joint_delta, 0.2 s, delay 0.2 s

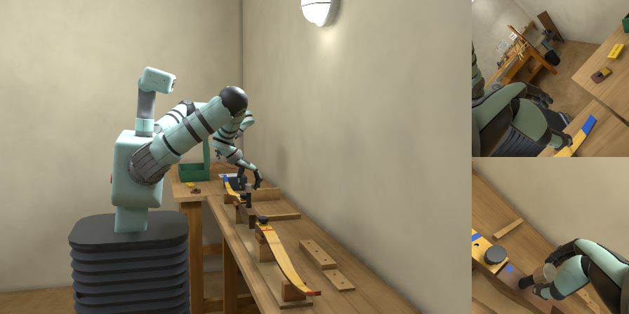R joints 131 42 -106 126 -129 80 -84, 412 -23 189, 0 0 -100, 100 -6 0, 37, tips 13 15 105, 18 64 106, 3 64 106. L joints 116 83 -120 78 -119 149 -54, 409 475 218, 1 0 -100, 100 -1 1, 58, tips 13 -4 105, 17 -74 105, 3 -75 106. Torso joints 250. Base. Camera 88 -1505 583, 18 97 -18, 98 -19 -1

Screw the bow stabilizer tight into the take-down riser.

R500502500500501499498498t500502500i500498500m500498500 L501500500501500500501501t500500500i500500500m500500500 B500500500
